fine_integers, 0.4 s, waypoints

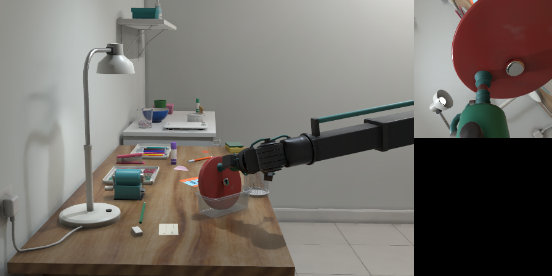R 612 774 124, 94 -3 -33, -30 35 -89, 0. Camera -283 1708 451, 70 -69 -19, -70 -71 1
61234,77357,12366,-11201,16539,-8376,0

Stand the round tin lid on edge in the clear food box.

61227,77364,12039,-11205,16543,-8373,4000
